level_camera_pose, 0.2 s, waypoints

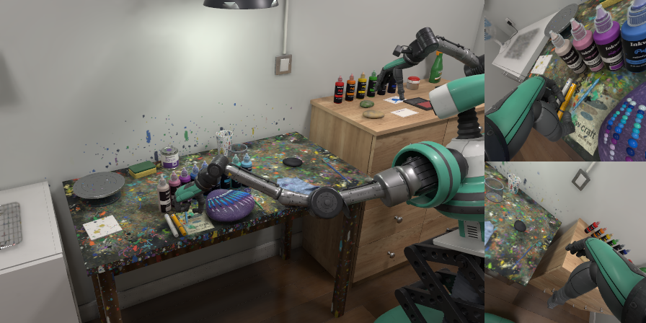R 520 450 1425, 0 100 0, -46 0 89, 96, tips 15 -12 123, 21 106 124, 4 106 125, -13 107 122, -28 104 102. L -173 768 1136, -1 100 2, 98 1 -18, 11, tips 17 -29 107, 17 -65 108, 7 -43 74, -10 -40 66, -21 -39 59. Camera 812, 0 45 89, 100 0 0
R630613606500600500454500589096t500500500i500500500m500500500r500500500l500500500 L457692534499600502598501482011t500500500i500500500m500500500r500500500l500500500

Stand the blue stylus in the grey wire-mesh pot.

L455692535499600499594501467011i500501500
